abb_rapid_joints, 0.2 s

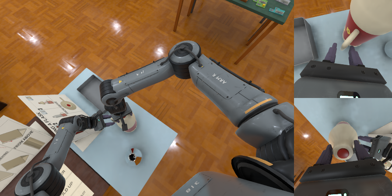R joints 72 13 -103 85 -72 -15 167, 428 -34 234, 0 0 -100, 9 100 0, 68. L joints 53 10 -101 33 -40 32 -163, 497 49 94, -12 -62 -77, -98 18 0, 40. Torso joints 659. Base. Camera 206 -32 986, 30 -21 -93, -58 -82 0
T_ROB_R: MoveAbsJ [72.4,12.9,-103.1,85.2,-71.7,-15.5,166.9], vmax, fine, tool0;
T_ROB_R: g_MoveTo 68.0;
T_ROB_L: MoveAbsJ [53.2,9.6,-100.8,32.7,-40.3,31.8,-163.4], vmax, fine, tool0;
T_ROB_L: g_MoveTo 39.7;
Set_torso [659.1];
Set_base [0.0,0.0,0.0];

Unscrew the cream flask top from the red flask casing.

T_ROB_R: MoveAbsJ [72.1,12.9,-103.4,84.9,-71.1,-15.8,166.6], vmax, fine, tool0;
T_ROB_L: MoveAbsJ [52.3,4.8,-106.6,26.1,-35.5,36.1,-159.7], vmax, fine, tool0;
Set_torso [658.1];
Set_base [-0.2,0.0,0.0];
